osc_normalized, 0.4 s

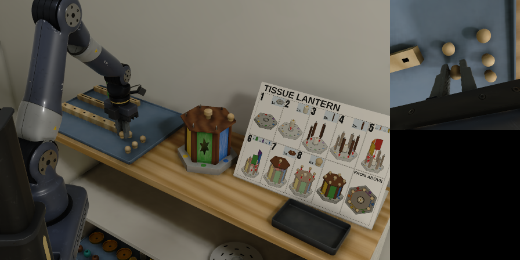R 419 -184 37, 1 0 -100, -59 -81 0, 19. Base. Camera -862 -384 842, 85 -3 -53, -3 -100 1

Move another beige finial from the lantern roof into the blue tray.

[0.004, 0.006, -0.088, -0.001, 0.005, -0.002, 0.46, 0.000, 0.000, 0.000]
